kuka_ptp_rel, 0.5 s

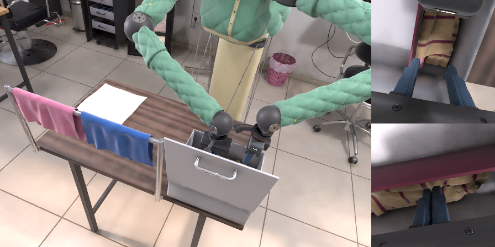R joints 74 -6 -106 74 84 -75 64, 652 321 805, -11 -3 -99, 32 -95 -1, 2. L joints 91 73 -120 115 80 -58 -30, 619 444 873, 3 -10 -99, -96 -28 0, 40. Torso joints 780. Camera 1330 587 1653, -62 -38 -69, -60 80 10

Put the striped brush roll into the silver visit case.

R: PTP_REL {A1 -0.28, A2 0.80, A3 0.17, A4 1.72, A5 0.47, A6 -0.60, A7 -0.83}
R: GRIP(3.7)
